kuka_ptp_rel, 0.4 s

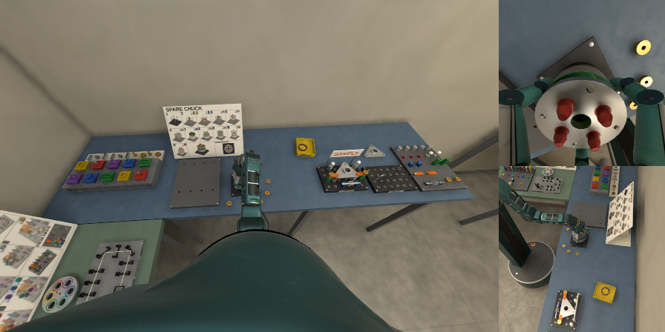R joints -8 23 77 21 -66 146, 563 105 66, 0 0 -100, -78 -63 0, 96, tips 0 -57 152, 48 28 152, -48 28 152. Torso joints 812. Base. Head 8 54. Camera 105 10 836, 57 8 -82, 14 -99 0

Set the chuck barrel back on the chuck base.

PTP_REL {A1 0.23, A2 -0.02, A3 -0.48, A4 1.05, A5 0.38, A6 -1.54}
GRIP(81.4)
SET_middle({middle_x -1.8, middle_y -0.7, middle_z 0.0})
